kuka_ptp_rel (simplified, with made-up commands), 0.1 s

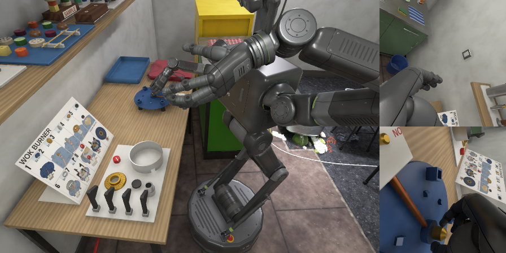R joints -36 33 55 91 94 -65 -122, 233 -615 80, 54 -39 -75, 57 82 -2, 16, tips 15 25 124, 15 69 125, 6 44 72, -10 41 63, -22 40 58. L joints 17 125 31 124 -80 50 -29, 378 216 684, 68 -72 -16, -63 -68 37, 96, tips 15 12 123, 21 -106 124, 4 -106 125, -13 -107 122, -28 -104 102. Torso joints 380. Base. Camera 527 593 901, -30 -67 -68, -91 42 -1

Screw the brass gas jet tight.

R: PTP_REL {A1 -0.13, A2 2.46, A3 -0.81, A4 -1.17, A5 -0.11, A6 -1.60, A7 3.13}
R: GRIP(16.6)
R: SET_ring({ring_x 0.0, ring_y 0.0, ring_z 1.1})
